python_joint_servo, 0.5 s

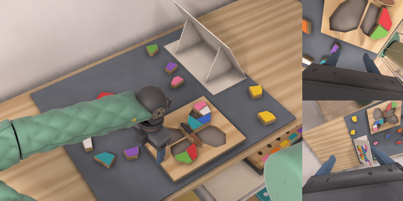R joints -19 131 33 106 129 -86 33, 666 -390 431, 0 0 -100, 0 100 0, 110. L joints 99 39 -103 129 -89 80 14, 561 64 74, 0 0 -100, -97 -25 0, 68. Torso joints 562. Camera -71 392 1092, 59 -31 -75, -46 -89 0
right.servo_j([-0.329, 2.291, 0.567, 1.844, 2.250, -1.503, 0.576])
right.gripper.move(0.110)
left.servo_j([1.724, 0.686, -1.792, 2.255, -1.561, 1.398, 0.239])
left.gripper.move(0.068)
torso.move(0.562)

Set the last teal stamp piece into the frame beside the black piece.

right.servo_j([-0.329, 2.288, 0.566, 1.842, 2.249, -1.504, 0.573])
left.servo_j([1.727, 0.888, -1.827, 2.169, -1.569, 1.405, 0.363])
